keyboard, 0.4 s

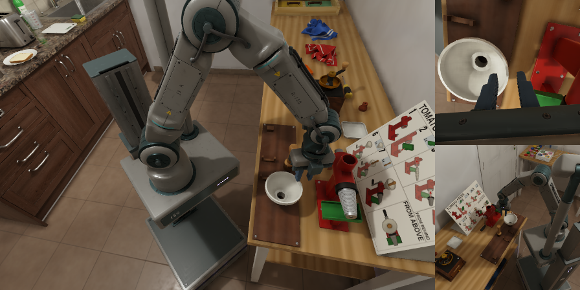R 227 626 380, 0 100 -1, 100 0 8, 26. Base. Camera 1571, -6 76 64, 100 8 0

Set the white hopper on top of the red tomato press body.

> f28 s4 i1
